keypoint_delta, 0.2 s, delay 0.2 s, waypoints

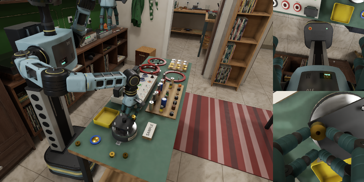R -15 571 628, 1 100 0, -71 0 -71, 19, tips 19 -18 131, 19 17 131, -19 6 128, -19 -7 128. L -129 170 852, 0 100 0, -19 0 -98, 112, tips 19 66 131, 19 -66 131, -19 -66 131, -19 66 131. Base. Camera 680, 2 56 83, 100 -3 0

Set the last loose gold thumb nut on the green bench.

R500499500488501489511500511t500506498i500489496m500499499r500501499 L500500500500500499499500499 B500500500
